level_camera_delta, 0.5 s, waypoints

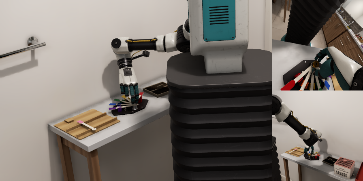R -82 788 1818, -1 100 -1, 18 0 -98, 31, tips 15 23 124, 24 69 126, 6 70 125, -10 40 66, -21 39 60. Base. Camera 840, -3 38 92, 100 9 0

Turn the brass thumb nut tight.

R500500500500500499487t500507500i500492500m501492500r500500499l500500500 B500500500
